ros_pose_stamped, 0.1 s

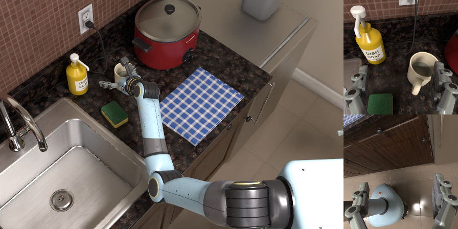R 482 -327 962, 27 69 -67, 67 -64 -39, 104. L 673 538 1054, 73 43 -52, 50 -86 -1, 104. Camera -331 534 2266, 56 -13 -82, -9 -99 9
right_pose: {position: {x: 0.4820, y: -0.3267, z: 0.9616}, orientation: {x: -0.866, y: -0.291, z: -0.263, w: 0.312}}
right_gripper: {position: 0.1040}
left_pose: {position: {x: 0.6731, y: 0.5377, z: 1.0535}, orientation: {x: -0.843, y: -0.226, z: -0.471, w: 0.132}}
left_gripper: {position: 0.1035}

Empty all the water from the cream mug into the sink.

right_pose: {position: {x: 0.4817, y: -0.3266, z: 0.9616}, orientation: {x: -0.865, y: -0.291, z: -0.263, w: 0.312}}
left_pose: {position: {x: 0.7016, y: 0.4976, z: 1.0470}, orientation: {x: -0.850, y: -0.190, z: -0.479, w: 0.109}}
